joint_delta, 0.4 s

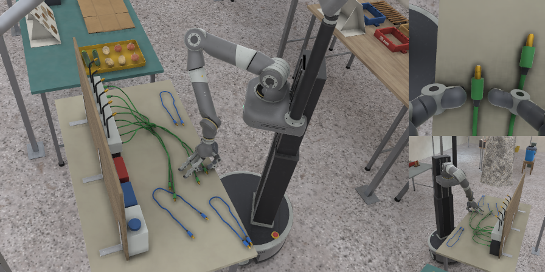R joints 16 77 33 134 46 -35 -65, 297 195 806, -3 25 -97, 82 55 12, 25, tips 0 -25 157, 30 122 159, 0 24 160, -30 123 159. Torso joints 943. Base. Camera 231 1498 2454, 5 -68 -73, -98 -17 9

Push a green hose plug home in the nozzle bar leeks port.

R501505500495501500495490t500504501i500502498m500493500r500502498 B500500500
